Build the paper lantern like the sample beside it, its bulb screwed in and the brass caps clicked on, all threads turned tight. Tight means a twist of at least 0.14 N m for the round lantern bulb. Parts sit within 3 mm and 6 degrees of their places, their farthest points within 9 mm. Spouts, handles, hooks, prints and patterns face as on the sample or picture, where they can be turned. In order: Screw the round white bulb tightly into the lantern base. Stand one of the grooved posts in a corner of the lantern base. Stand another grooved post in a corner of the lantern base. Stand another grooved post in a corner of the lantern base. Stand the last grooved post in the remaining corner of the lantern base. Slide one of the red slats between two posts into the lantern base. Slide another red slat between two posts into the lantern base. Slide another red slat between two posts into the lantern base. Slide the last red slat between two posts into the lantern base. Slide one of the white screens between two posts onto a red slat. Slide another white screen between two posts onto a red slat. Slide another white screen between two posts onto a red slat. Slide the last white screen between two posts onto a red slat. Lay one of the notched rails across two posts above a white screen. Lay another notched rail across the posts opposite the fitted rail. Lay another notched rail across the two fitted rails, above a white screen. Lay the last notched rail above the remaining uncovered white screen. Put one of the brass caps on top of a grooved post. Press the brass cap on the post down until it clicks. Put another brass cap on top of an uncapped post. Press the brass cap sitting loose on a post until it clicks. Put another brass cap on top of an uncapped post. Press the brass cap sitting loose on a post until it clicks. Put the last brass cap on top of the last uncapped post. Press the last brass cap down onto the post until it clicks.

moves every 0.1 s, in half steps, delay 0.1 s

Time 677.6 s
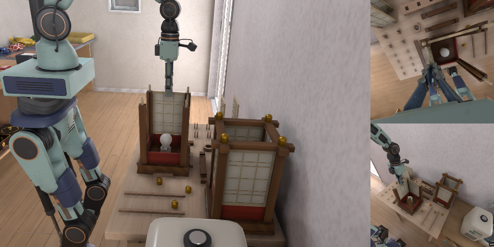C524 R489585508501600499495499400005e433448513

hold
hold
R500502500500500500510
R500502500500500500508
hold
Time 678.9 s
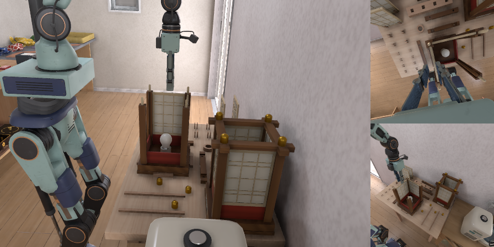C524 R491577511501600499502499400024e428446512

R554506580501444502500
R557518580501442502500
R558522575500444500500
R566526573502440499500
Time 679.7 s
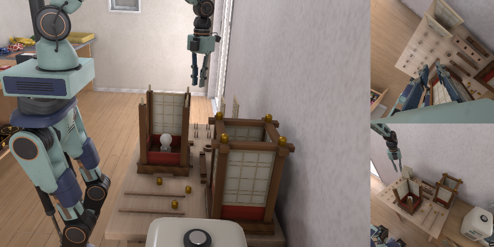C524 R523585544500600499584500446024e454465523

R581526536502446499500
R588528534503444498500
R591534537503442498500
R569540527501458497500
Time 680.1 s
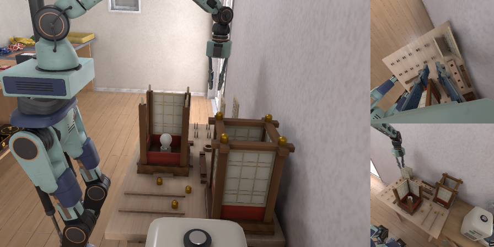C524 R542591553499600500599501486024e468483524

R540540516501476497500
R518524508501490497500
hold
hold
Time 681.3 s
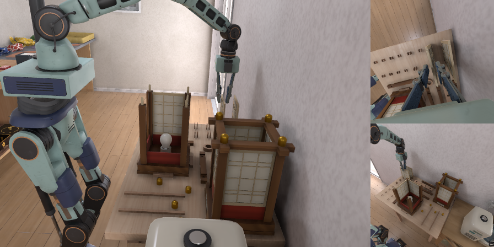C524 R548605555500600500600500498024e474496526

R499500498499500498476
hold
R500500500500500500500
hold
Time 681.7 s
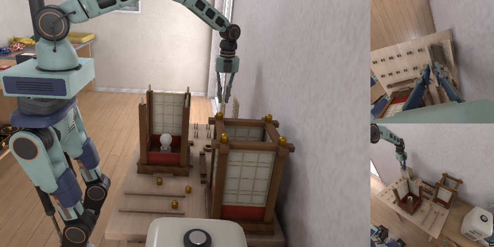C524 R547605555501600500600499498010e474495526

R500500500
hold
hold
hold
R500478500
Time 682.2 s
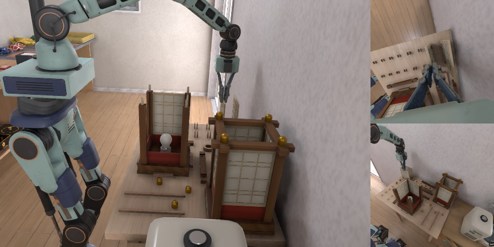C524 R548605555501600500600499498005e474495526

R500454500
R500432500e485466502
R500420500
R499402498500502500500
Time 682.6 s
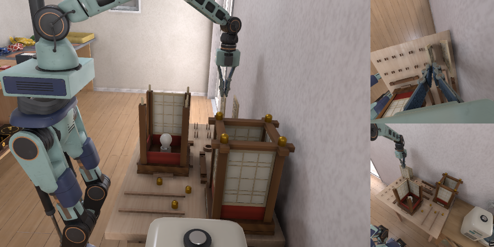C524 R548594555501600500600499498005e471488526

R497390490500504500500
R491388480501510502500
R486392469501516502500
R480398454498522501500
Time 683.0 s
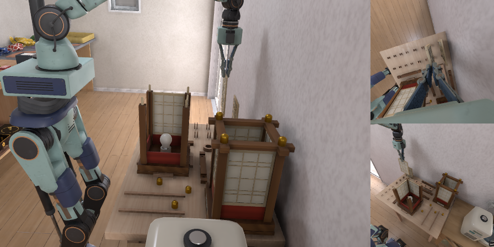C524 R546570552501600501600499492005e464476522

R473408439498528501500
R468424426501536502500
R465440416501540502500
R463454417499538503500
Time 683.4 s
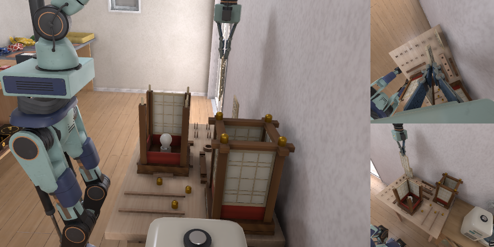C524 R540551537502600501595499469005e454462515

R463466422499538503500
R459468418498542501500
R449464409498546501500
R441460407501548502500
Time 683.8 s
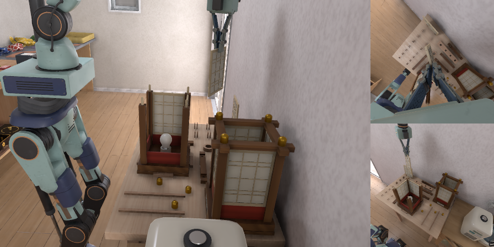C524 R531543519501600500581499441005e443453508

R438462411501548502500
R434462416499548503500
R430462420499548503500
R431466427498544501500
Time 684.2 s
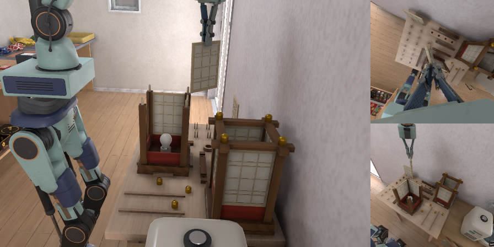C524 R518536502501600501557500418005e432446504

R434470435498540501500
R433472437499540503500
R426474434499544503500
R422488430499546503500
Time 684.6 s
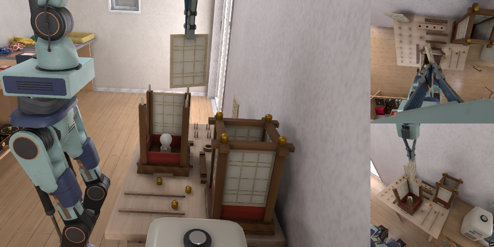C524 R501528485501600501523500403005e413440500

R424508433500544500500
R448534454500530500500
R474554476499514503500
R493554492499506503500
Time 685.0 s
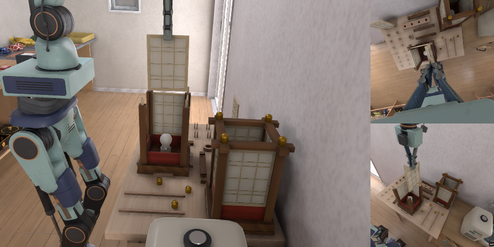C524 R487532473502600501496501400005e406439499

R500542500
R498522501
hold
hold
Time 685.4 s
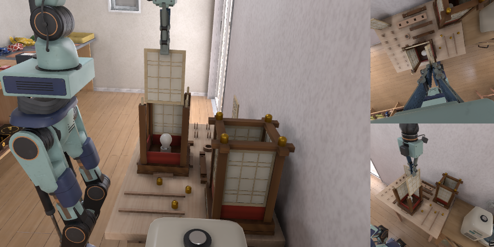C524 R486539472501600501495501400005e408439499

hold
R503506501
R503514501
R502518499
R500514500
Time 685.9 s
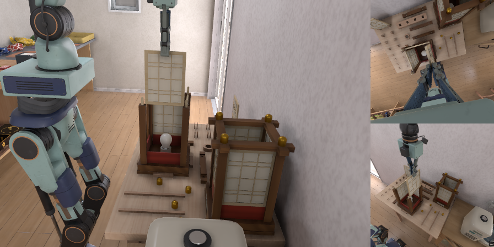C524 R487541472501600501495501400005e409439498

R500508500
hold
hold
hold
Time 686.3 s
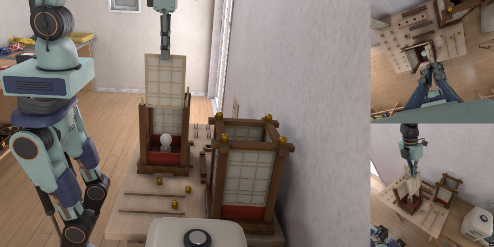C524 R487543472501600501495501400005e410439498

R497524499
R496554498
R499580498
R502596499
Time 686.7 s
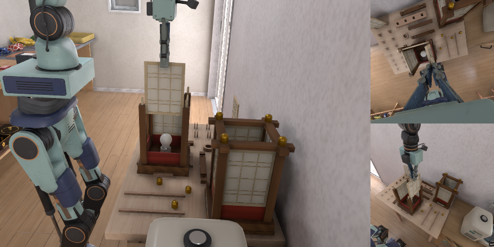C524 R486554472501600501495501400005e415440498

R500602500
R500600500
R498596501
R500584500e557526499
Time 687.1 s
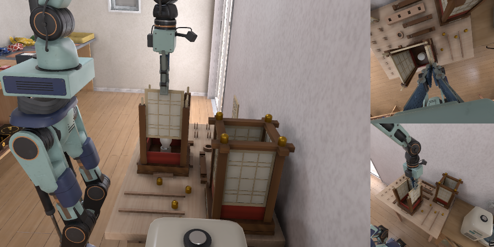C524 R487576472500600501495501400005e428445497

R500560500
R500538500
R498518501
hold
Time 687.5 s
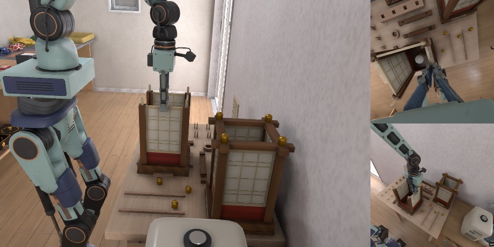C524 R487585472501600501495501400005e435448496

hold
hold
R500504500502500499510
R500504500500500500508
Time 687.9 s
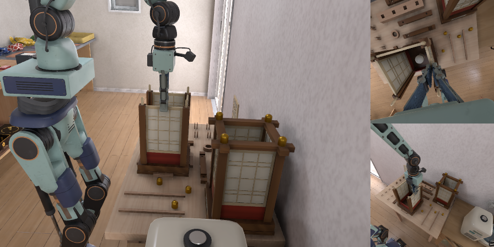C524 R487585472501600501495501400008e435448496

R500502500500500500500
hold
hold
hold
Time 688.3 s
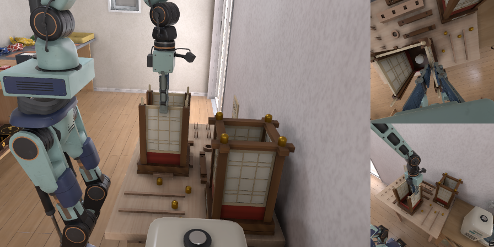C524 R487586472501600501495501400014e435448496

R500476500
R502452503500502500510
R518438519501512502500
R540440537500524504500
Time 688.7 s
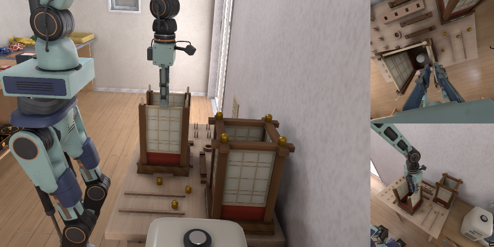C524 R488577474501600501491501400024e430446498

R565464559500536507500
R581492578501546506500
R588514587502552508500
R588522587504554507500
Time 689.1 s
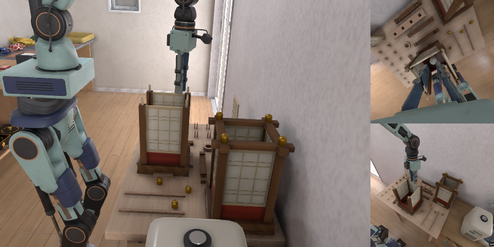C524 R504573489496600502459500409024e439451505

R588528587505554504500
R587530585505552504500
R587530585505552504500
R586530584506552503500
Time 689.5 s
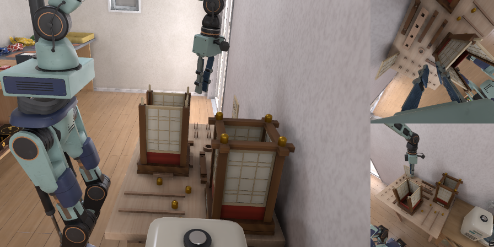C524 R524579508493599507427500432024e455463514

R586530584508552502500
R586530584507550500500
R586530584507550500500
R588530583507552500500
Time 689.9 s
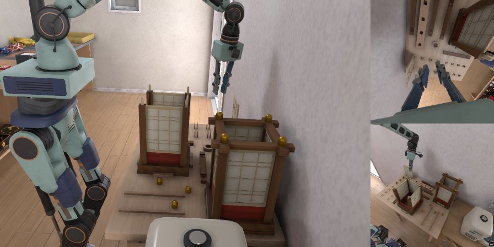C524 R540585524494599514408500460024e464475520

R590536582507552500500
R585540578508550498500
R561540557507536496500
R535536533505522497500
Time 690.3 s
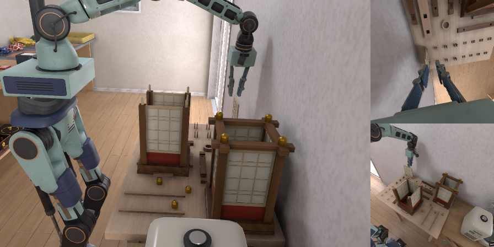C524 R559594543499598520400499498024e476499525

R519522512502512496500
R508508502
hold
hold
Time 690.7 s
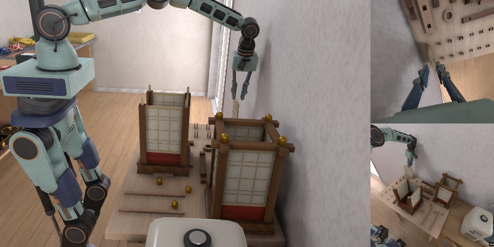C524 R561597545501598521400501503024e477502526

R503518498
R503536498500498500500
R502542499
R502534499
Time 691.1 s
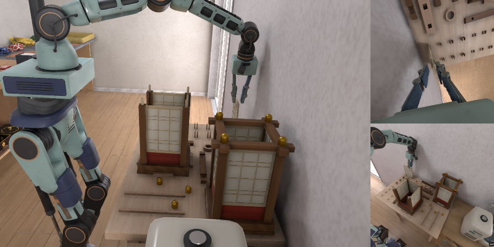C524 R562603545501598521400501502024e478506525

R499518498
hold
R500498500
R500500500500500500476
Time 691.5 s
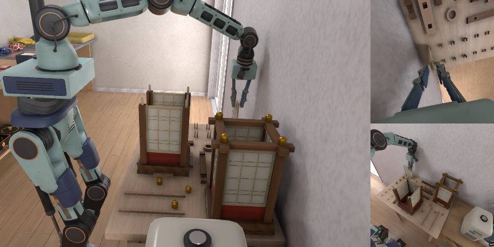C524 R562605544501598521400501502024e478507525

hold
R500500500
hold
hold
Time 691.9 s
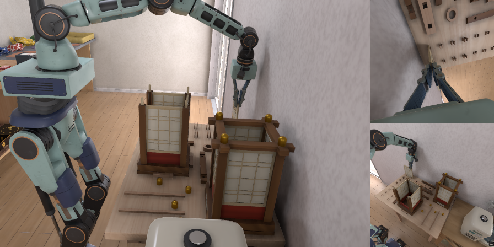C524 R562605544501598521400501502005e478507525

hold
hold
hold
R500476500
R500452500
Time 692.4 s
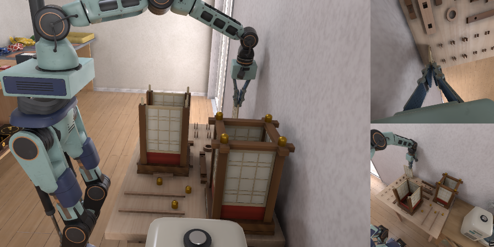C524 R562605544501598521400501502005e478506525

R500428500
R500412500
R495396499
R486386496
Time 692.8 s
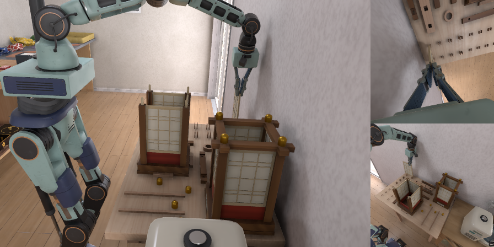C524 R562588544502598521400501502005e475496525

R471384494e465426504
R454390490e453416507
R435400485
R419414480
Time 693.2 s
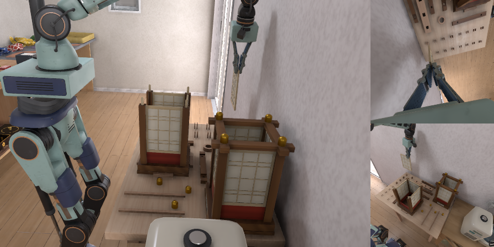C524 R554563543502598521400502502005e464477525

R406434479499502503500
R401450477
R402464476
R406472474
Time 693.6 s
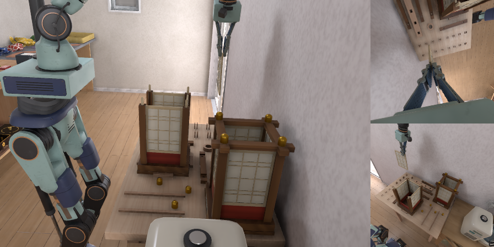C524 R534549538502598521400502503005e445457523

R403474464
R396472454499500503500
R397468442
R401468435499502503500
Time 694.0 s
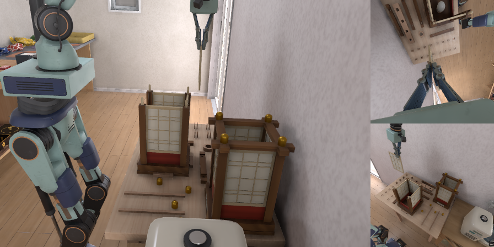C524 R512543530502598521400501504005e424445515

R409470428
R416470420
R425470416
R438474418498500501500
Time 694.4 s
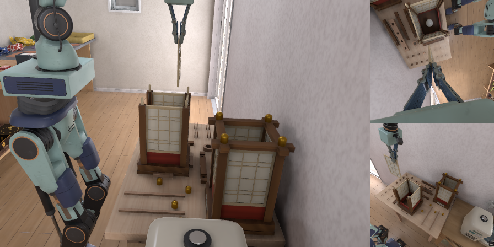C524 R492536514502598522400501505005e406439503

R443476415498502501500
R443478411
R440482405
R439492404
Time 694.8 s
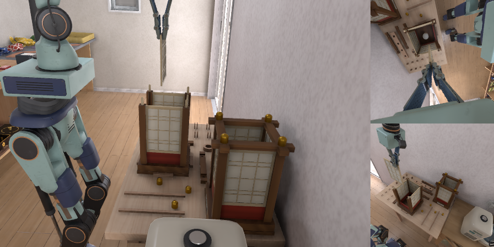C524 R479531495503598522400501506005e393438495

R453514423
R473534453
R490544478
R496540493
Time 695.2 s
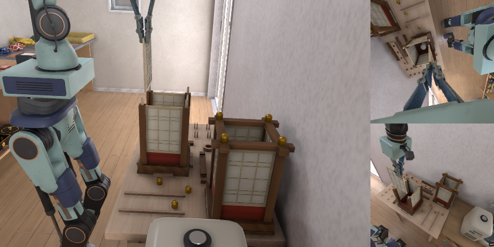C524 R470535481502598522400501506005e391438494

R499524498
hold
hold
hold
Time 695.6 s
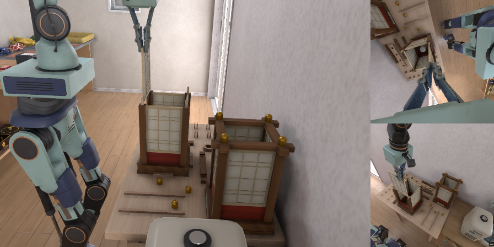C524 R469539481502598521400501506005e392438495

R498504501500502500500
R497510502
R497512502
R498510501
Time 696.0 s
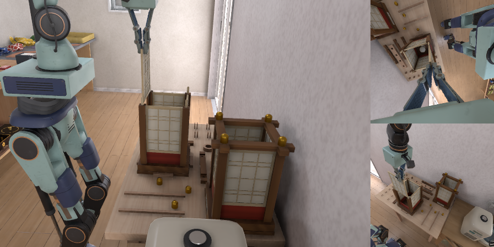C524 R469541481502598521400501507005e392438495

R499510498
R499510498
R500508500
hold
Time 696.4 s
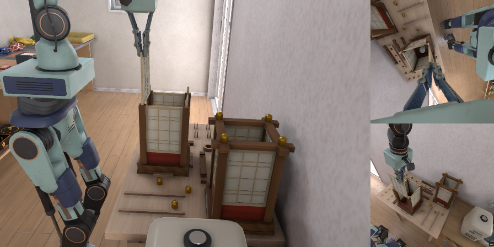C524 R469543481502598521400501507005e393438495

hold
hold
R502524499501500502500
R502552499
R503578501
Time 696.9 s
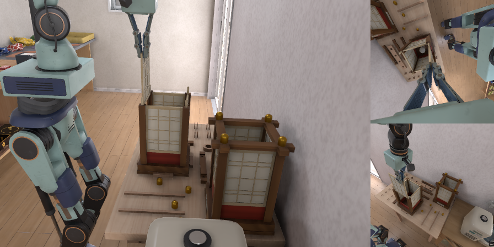C524 R469547481501598521400500507005e398438497

R501596502
R502604499e594514530
R502602499500500500500
R500594500
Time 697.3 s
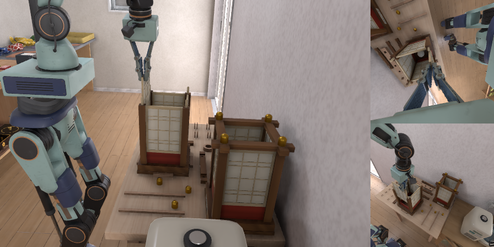C524 R469568481501598522400500506005e418441503

R499584498
R500560500
R500538500
R500516500
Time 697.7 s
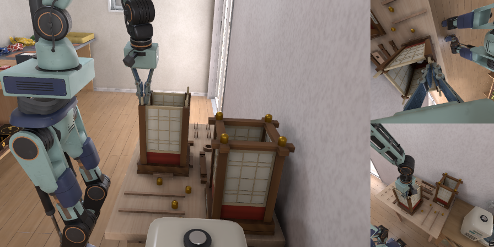C524 R469584481501598522400499506005e432447503

R500504500
hold
hold
R500502500500498500510
R500502500500498500508
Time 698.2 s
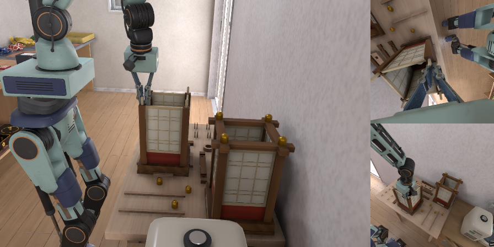C524 R469585481501598522400500506005e432447503

R500502500500500500500
hold
hold
hold
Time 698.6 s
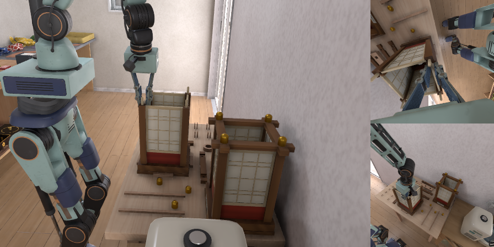C524 R469586481501598522400500506014e432447503

R500478500
R504454502500500500518
R522442510497500499500
R546444519496500500500
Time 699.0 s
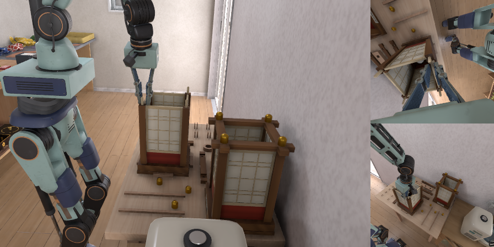C524 R470579481501598521400500506016e425444504

R567464530492498502500
R580486534489498502500
R594500530488498500500
R607502520488498500500
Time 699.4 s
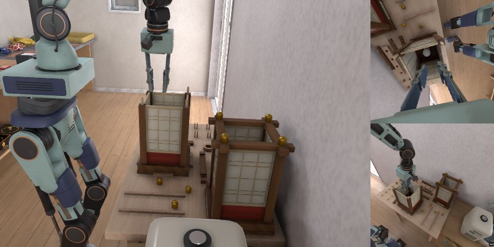C524 R486572487500599515400500505032e430446511

R610504502488500500500e573544541
R606508487489498497500e572548532
R595518476489498497500
R582534470490500499500
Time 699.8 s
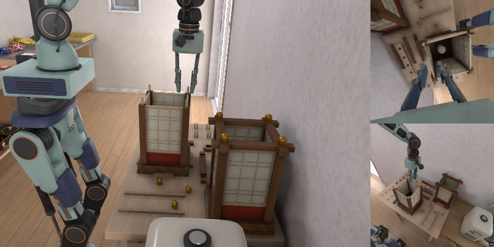C524 R509574487500600506400500503032e447457518

R565568473494500497500
R548596479495498496500
R529612486496498498500
R514620492
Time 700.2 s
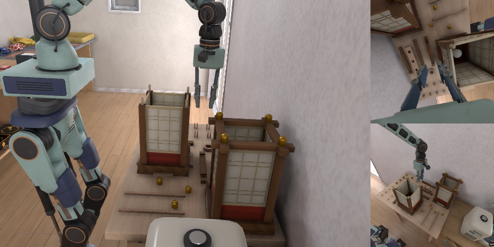C524 R522590482500600501400500503032e462471517

R504622495
R500620496
R498618497
R499614498
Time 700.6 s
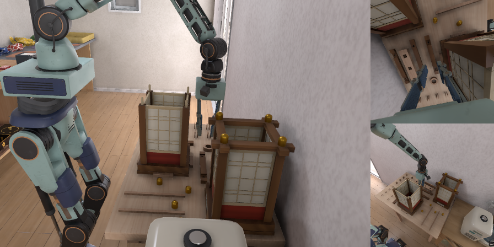C524 R524616481500600500400500503032e473486514

R497594499
R497564499
R500532500
R500510500
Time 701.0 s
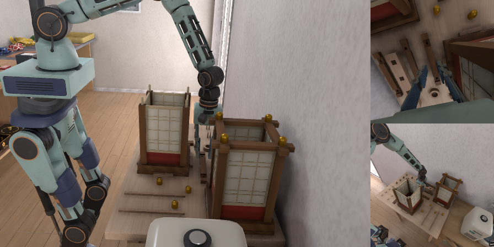C524 R523635481500600500400500503032e478497512

hold
hold
R500518500
R500536500
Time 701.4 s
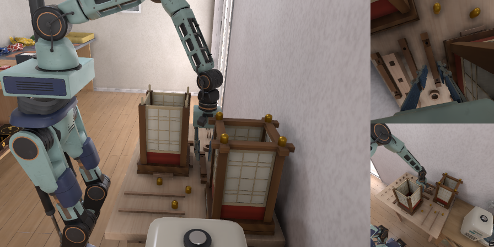C524 R524635481501600500400501503032e478497511

R500540500
R499532498
R499518498
hold
